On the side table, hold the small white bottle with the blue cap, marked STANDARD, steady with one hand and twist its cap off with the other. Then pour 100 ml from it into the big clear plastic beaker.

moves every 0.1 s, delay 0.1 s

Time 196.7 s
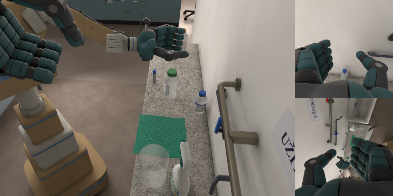C544 R458556338562578509422562500050t500461680i543536683m514536683r486536683l457536683e366564358 L534620450600507503503500400082t500556681i543448683m514448683r486448683l457448683e458654520

R497520501e500518501 L498519501e502520498
R497523500e501522500 L498522501e500522499
R498522500e501520500 L498521500e501521499
R498521500e501520500 L498521500e501521498
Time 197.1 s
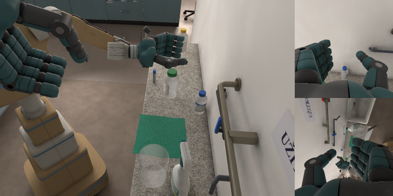C544 R458564338562578509422562500050t500461680i543536683m514536683r486536683l457536683e367573358 L534629450600507503503500400082t500556681i543448683m514448683r486448683l457448683e459662520

R497520501e501519500 L498519500e502520498
R497522501e501521499 L499520501e501520499
R498521500e501521499 L499520501e501520499
R498521500e501520500 L498520500e501520499
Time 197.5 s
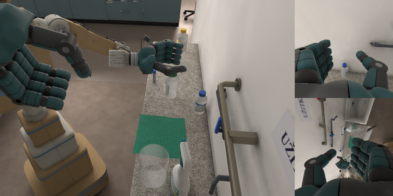C544 R458574338562578509422562500050t500461680i543536683m514536683r486536683l457536683e367583357 L534638450600507503503500400082t500556681i543448683m514448683r486448683l457448683e459671520

R498522500e501521499 L498521500e501521499
R498522500e501521499 L498521500e501520499
R498521500e501520499 L499520500e502519499
R497519501e501519499 L499519501e503518499
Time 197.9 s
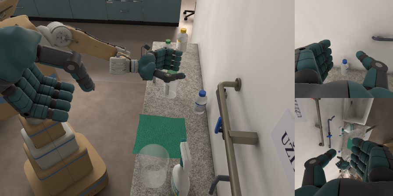C544 R458583338562578509422562500050t500461680i543536683m514536683r486536683l457536683e367593356 L534647450600507503503500400082t500556681i543448683m514448683r486448683l457448683e460679521

R497520501e501520499 L498520501e503518499
R498522500e502522499 L498522500e502520499
R498524500e502523498 L499523500e502521499
R498524500e502524498 L499523501e502520500
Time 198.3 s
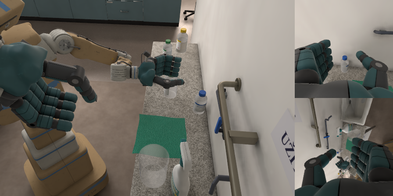C544 R458592338562578509422562500050t500461680i543536683m514536683r486536683l457536683e368602355 L534656450600507503503500400082t500556681i543448683m514448683r486448683l457448683e461687522

R498523500e502523498 L499522501e503519500
R498522500e502523498 L498522501e503519500
R498522500e502522498 L498521500e504518499
R498523501e503524497 L499521500e503518500
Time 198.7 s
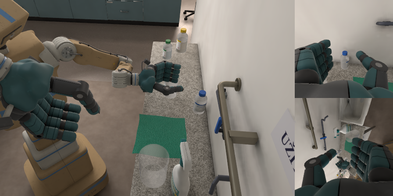C544 R458601338562578509422562500050t500461680i543536683m514536683r486536683l457536683e369613354 L534666450600507503503500400082t500556681i543448683m514448683r486448683l457448683e462695523

R498522501e503523497 L499521500e503517500
R498522500e503523497 L498521501e503517500
R498521500e502522497 L498521501e504517500
R498521500e503523497 L499521500e504516500
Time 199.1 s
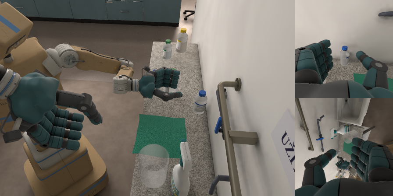C544 R458611338562578509422562500050t500461680i543536683m514536683r486536683l457536683e370623352 L534675450600507503503500400082t500556681i543448683m514448683r486448683l457448683e463701524

R498521501e503523497 L499521500e505515501
R497521500e503523497 L499520501e505514501
R498521500e503521497 L499519501e505513501
R499520499e503518498 L498517501e506510501
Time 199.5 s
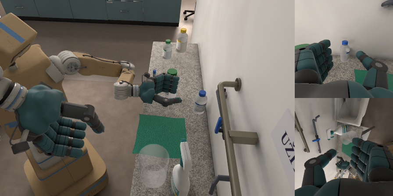C544 R458620338562578509422562500050t500461680i543536683m514536683r486536683l457536683e371634351 L534684450600507503503500400082t500556681i543448683m514448683r486448683l457448683e465707525

R500518498e503515499 L498514501e509504502
R500516498501500501500e502512499 L499510501e507502501
R500511499 L499506500e504503499
R499504500
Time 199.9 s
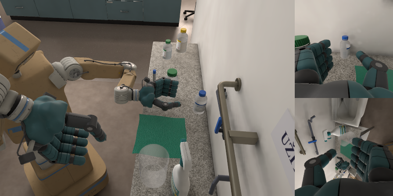C544 R459628337561578510421562501050t500461680i543536683m514536683r486536683l457536683e372641350 L534691450600507503503500400082t500556681i543448683m514448683r486448683l457448683e469709527

R498503500 L498501501
hold
L499501501
hold
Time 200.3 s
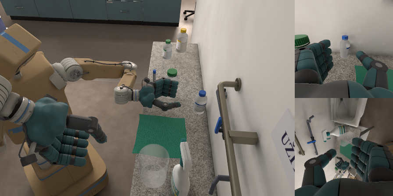C544 R459629337561578510421562501050t500461680i543536683m514536683r486536683l457536683e372642350 L534691450600507503503500400082t500556681i543448683m514448683r486448683l457448683e469708527

hold
L502502500
L506504500
L513509499
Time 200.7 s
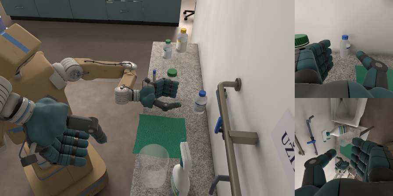C544 R459629337561578510421561501050t500461680i543536683m514536683r486536683l457536683e372642350 L535692449600507503503500400082t500556681i543448683m514448683r486448683l457448683e469708527

L520513499
L524515498
L524515498
L519512498
